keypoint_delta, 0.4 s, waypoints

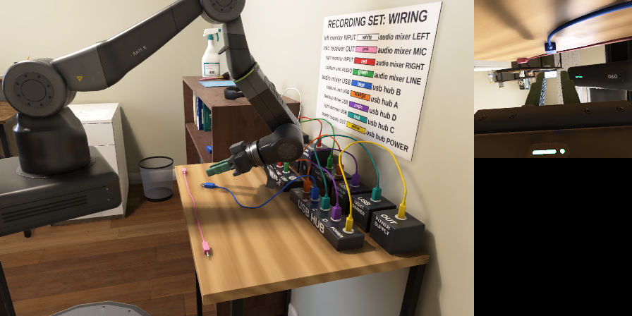R -65 338 846, -88 42 24, -27 0 -96, 23. Base. Camera 1153, 0 34 94, 100 0 0

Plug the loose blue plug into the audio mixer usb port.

R495538501500500501500500501 B500500500
